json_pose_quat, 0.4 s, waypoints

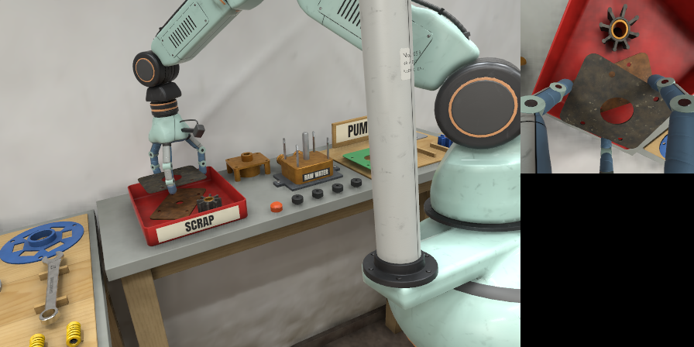R 465 367 67, -2 -1 -100, -8 100 -1, 117, tips 0 -61 148, 61 33 147, -60 33 147. Base. Camera -411 515 408, 86 -35 -38, -41 -91 -9
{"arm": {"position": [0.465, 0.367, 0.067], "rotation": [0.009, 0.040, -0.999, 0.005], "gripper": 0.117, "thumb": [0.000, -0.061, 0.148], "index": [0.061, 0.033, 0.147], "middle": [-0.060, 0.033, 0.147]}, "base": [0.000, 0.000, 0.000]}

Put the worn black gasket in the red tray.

{"arm": {"position": [0.465, 0.367, 0.019], "rotation": [0.007, 0.038, -0.999, 0.003], "gripper": 0.102, "thumb": [0.000, -0.058, 0.149], "index": [0.044, 0.030, 0.149], "middle": [-0.042, 0.030, 0.149]}}
